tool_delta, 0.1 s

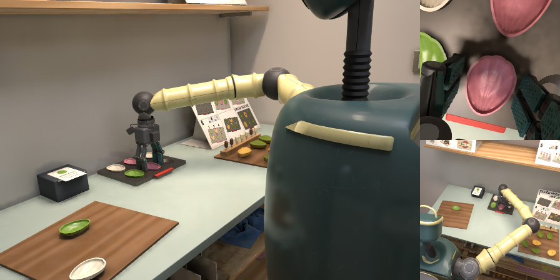R -249 480 1308, 0 100 0, 61 0 79, 70. Base. Camera 514, -1 29 96, 100 5 0

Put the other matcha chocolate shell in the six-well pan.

R500500497 B500500500
